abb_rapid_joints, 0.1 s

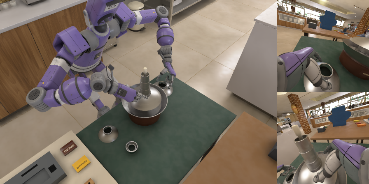R joints 83 69 -39 129 76 -52 72, 496 -129 212, 1 72 -69, 100 -3 -1, 56, tips 15 -2 124, 15 94 127, 6 44 72, -10 41 63. L joints 97 77 -92 122 -124 13 -105, 469 150 44, -2 -73 -68, -100 3 0, 53, tips 15 0 124, 15 -93 125, 6 -44 74, -10 -40 66. Torso joints 296. Base. Camera 946 -652 977, -44 51 -74, 77 64 -1
T_ROB_R: MoveAbsJ [82.6,69.4,-38.7,128.7,75.9,-51.9,72.5], vmax, fine, tool0;
T_ROB_R: g_MoveTo 56.2;
T_ROB_R: Set_thumb [14.6,-2.3,124.5];
T_ROB_R: Set_index [15.0,94.4,126.9];
T_ROB_R: Set_middle [6.2,43.5,71.8];
T_ROB_R: Set_ring [-10.2,41.3,63.1];
T_ROB_L: MoveAbsJ [97.2,76.8,-92.0,122.1,-124.3,12.9,-104.9], vmax, fine, tool0;
T_ROB_L: g_MoveTo 53.2;
T_ROB_L: Set_thumb [15.0,-0.2,123.8];
T_ROB_L: Set_index [14.8,-92.9,125.2];
T_ROB_L: Set_middle [6.4,-43.7,74.2];
T_ROB_L: Set_ring [-10.0,-40.1,65.5];
Set_torso [296.5];
Set_base [0.0,0.0,0.0];

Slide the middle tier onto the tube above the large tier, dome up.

T_ROB_R: MoveAbsJ [80.5,75.3,-36.4,128.4,82.0,-49.1,68.8], vmax, fine, tool0;
T_ROB_R: g_MoveTo 57.2;
T_ROB_R: Set_thumb [14.6,-2.5,124.5];
T_ROB_R: Set_index [15.0,96.5,125.6];
T_ROB_R: Set_middle [6.2,43.7,73.1];
T_ROB_R: Set_ring [-10.3,40.9,65.4];
T_ROB_L: MoveAbsJ [96.4,76.6,-91.2,122.2,-125.8,13.1,-103.5], vmax, fine, tool0;
T_ROB_L: Set_thumb [15.0,-0.6,123.8];
T_ROB_L: Set_index [14.8,-93.1,125.2];
T_ROB_L: Set_middle [6.4,-43.8,74.3];
T_ROB_L: Set_ring [-10.0,-40.1,65.6];
Set_base [-0.1,0.2,0.0];
